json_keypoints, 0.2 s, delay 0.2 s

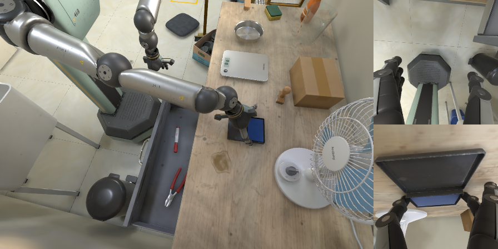R 874 -303 841, 56 5 -83, -6 100 1, 104, tips 0 -63 146, 23 94 136, 0 59 148, -23 92 138. L 407 -55 758, 0 0 -100, 0 -100 0, 126, tips 0 76 145, 23 -74 147, 0 -74 147, -23 -74 147. Camera 707 -614 1478, -12 40 -91, 98 21 -4
{"right": {"points": [806.9, -308.2, 940.5, 877.5, -364.4, 840.1, 869.9, -241.1, 841.8], "thumb": [0.0, -62.7, 145.9], "index": [23.0, 94.4, 136.1], "middle": [0.0, 58.6, 147.6], "ring": [-23.0, 92.4, 137.7]}, "left": {"points": [407.3, -55.1, 878.4, 407.0, -127.9, 758.3, 407.0, 18.2, 758.6], "thumb": [0.0, 75.7, 144.9], "index": [23.0, -74.1, 146.5], "middle": [0.0, -74.1, 146.5], "ring": [-23.0, -74.1, 146.5]}}

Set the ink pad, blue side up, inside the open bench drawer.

{"right": {"points": [794.1, -306.7, 961.2, 864.1, -355.5, 860.9, 857.4, -246.8, 862.4], "thumb": [0.0, -35.1, 145.8], "index": [23.0, 84.0, 142.3], "middle": [0.0, 19.4, 144.6], "ring": [-23.0, 89.0, 139.7]}, "left": {"points": [407.4, -55.3, 878.4, 407.0, -128.1, 758.2, 407.0, 18.0, 758.6]}}
